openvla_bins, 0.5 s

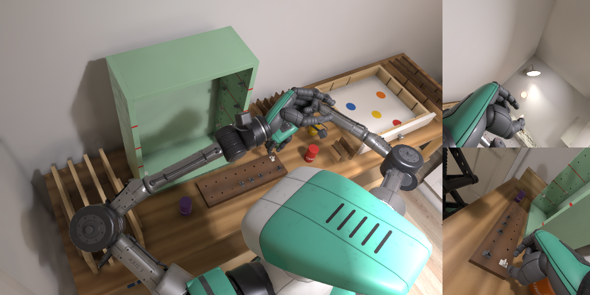R 197 11 1313, -15 59 79, -90 26 -36, 10, tips 15 29 125, 15 64 126, 7 44 74, -10 40 66, -21 39 59. L 229 -81 762, 98 15 -13, -19 93 -31, 9, tips 15 -30 124, 15 -65 125, 7 -43 74, -10 -40 66, -22 -39 59. Base. Camera 1126, 10 -57 -81

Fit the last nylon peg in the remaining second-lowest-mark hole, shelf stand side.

128 144 141 126 130 129 26 128 128 128 128 128 128 128 128 128 128 128 128 128 128 128 128 128 128 128 128 128 25 128 128 128 128 128 128 128 128 128 128 128 128 128 128 128 128 128 128
